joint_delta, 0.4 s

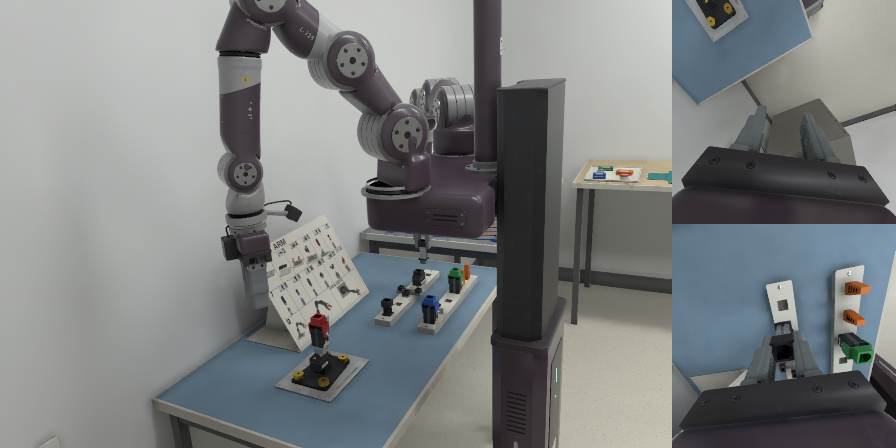R joints 55 84 4 75 -1 16 -144, 308 -542 140, 0 -1 -100, -100 0 0, 27. L joints 52 35 3 135 2 8 -3, 235 411 373, 0 -1 -100, -78 62 0, 48. Torso joints 902. Base. Camera -364 1106 762, 50 -82 -29, -86 -50 -8

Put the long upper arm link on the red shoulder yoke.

R417376509744494379589480 L500492514492501501499500 B500500500
